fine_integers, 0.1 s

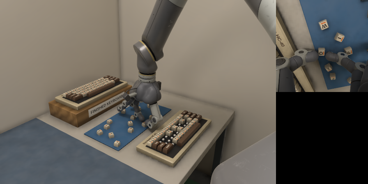R 621 -57 21, 6 0 -100, 100 6 6, 15, tips 0 -20 158, 30 122 159, 0 18 160, -30 124 157. Camera -16 405 497, 76 -51 -41, -56 -83 0
62059,-5665,2070,21191,22616,632,1519,0,-2026,15790,3034,12246,15904,0,1823,16019,-3034,12442,15696

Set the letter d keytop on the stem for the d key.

62069,-5663,1758,21180,22615,641,1556,0,-2059,15794,3034,12564,15590,0,1836,16012,-3034,12507,15668
